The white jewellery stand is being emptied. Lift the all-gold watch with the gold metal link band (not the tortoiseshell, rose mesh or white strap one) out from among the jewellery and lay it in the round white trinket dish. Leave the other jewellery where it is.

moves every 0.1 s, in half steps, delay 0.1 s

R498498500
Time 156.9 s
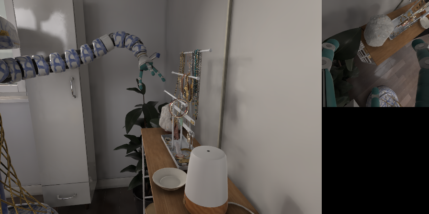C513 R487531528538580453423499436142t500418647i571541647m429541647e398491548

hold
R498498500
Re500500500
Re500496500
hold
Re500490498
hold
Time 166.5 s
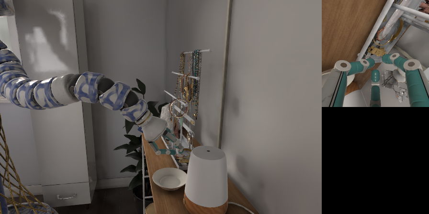C513 R512580407565575513573433515019t500494640i520512647m480512647e401532412

Rt500516485
Rt500514487
Rt500512488
Rt500511484
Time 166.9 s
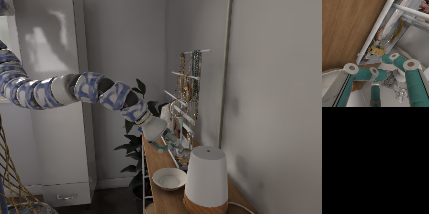C513 R512580407565575513573433515026t500517621i520511647m480511647e401532412

Rt500507490
Rt500503494
Rt500501496
Rt500500497
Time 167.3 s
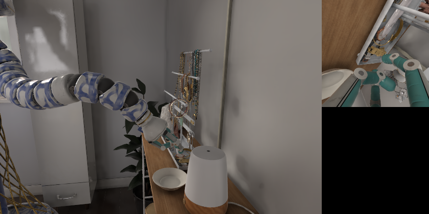C513 R512580407565575513573433515033t500527605i520511647m480511647e401532412

Rt500500497
Rt500500497
Rt500500496
R495494503t500500496
Rt500500497
hold
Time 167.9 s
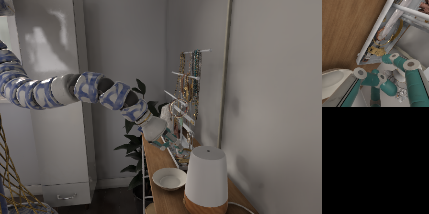C513 R512580407565575513573433515033t500527600i520511647m480511647e401532412

R497496504
hold
Rt500501501
Rt500501502
R504502503500500498500
R519516505501500496500t500500502
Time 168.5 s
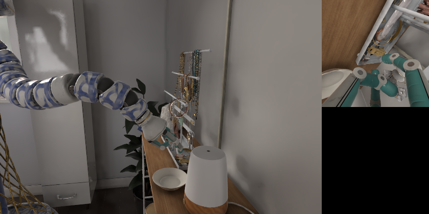C513 R512580407565575513573433515034t500528601i520511647m480511647e401532412

R533530507501500492500t500500501
R539538508501500492500
R537538508501500492500
R529536507
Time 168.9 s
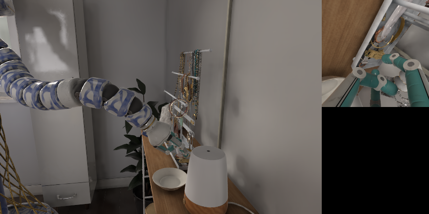C513 R518584408568572514571431514034t500528602i520511647m480511647e404534415

R520528501
R514520502
R504518499
R500512498
